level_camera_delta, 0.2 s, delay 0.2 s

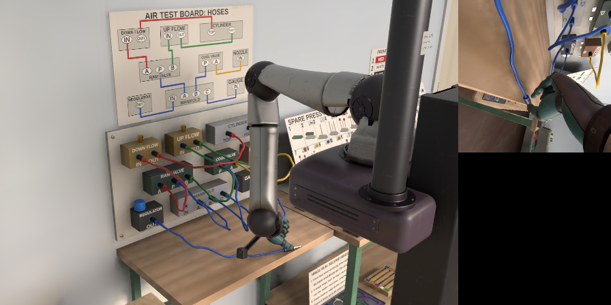R 170 729 1186, 66 71 25, -37 1 93, 6, tips 15 31 124, 16 61 125, 7 43 74, -10 40 66, -21 39 59. Base. Camera 1604, 0 35 94, 100 0 0

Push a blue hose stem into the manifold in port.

R500512500501499500502t500499501i500503501m500501500r500500501l500500501 B500500500
